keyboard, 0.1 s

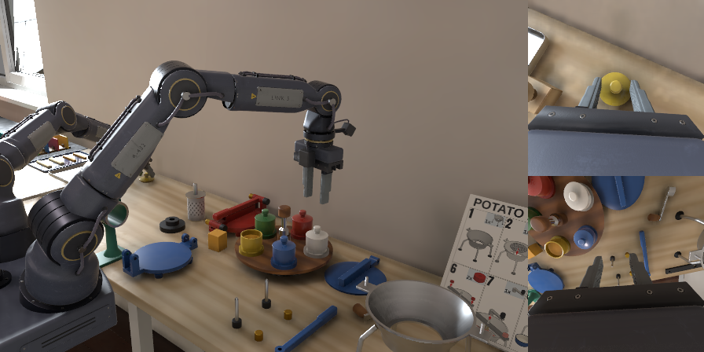R 124 425 1058, 0 100 -1, 63 0 -78, 42. L -458 655 1842, 24 77 59, 93 0 -37, 46. Base. Camera 687, 0 34 94, 100 -1 0

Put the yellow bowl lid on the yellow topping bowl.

L> x34
